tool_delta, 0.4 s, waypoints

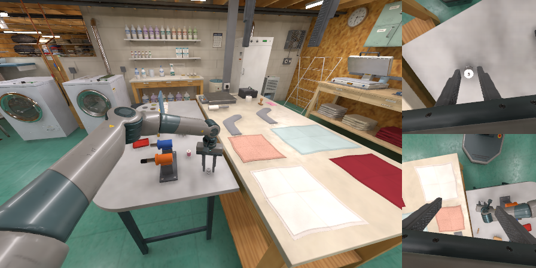R 168 -19 347, 0 100 0, -99 0 11, 128. L 42 557 530, 0 100 0, -99 0 12, 40. Base. Camera 587, 0 53 85, 100 0 0

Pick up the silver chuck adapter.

R500500500500500500500 L500499494500500500460 B500500500
